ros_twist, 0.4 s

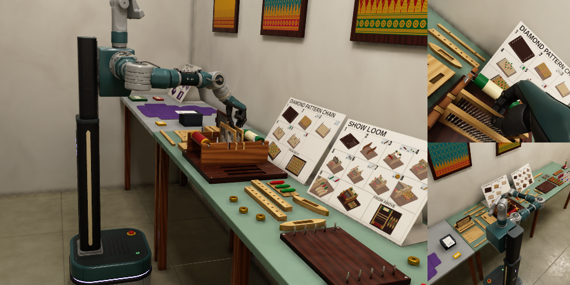R 482 -423 957, 2 0 -100, 100 3 2, 4, tips 14 38 125, 23 56 125, 6 56 126, -10 43 56, -22 42 51. Base. Camera -195 -2113 1348, 32 92 -25, 95 -31 5

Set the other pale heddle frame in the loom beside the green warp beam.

twist: {linear: {x: 0.000, y: 0.000, z: 0.000}, angular: {x: 0.00, y: 0.00, z: 0.00}}
gripper: {position: 0.011}
thumb: {thumb_x: -0.002, thumb_y: -0.033, thumb_z: 0.008}
index: {index_x: 0.003, index_y: 0.025, index_z: 0.005}
middle: {middle_x: 0.001, middle_y: 0.025, middle_z: 0.007}
ring: {ring_x: 0.000, ring_y: 0.000, ring_z: 0.000}
little: {little_x: 0.000, little_y: 0.000, little_z: 0.000}
cmd_vel: {linear: {x: 0.000, y: 0.000}, angular: {z: 0.000}}
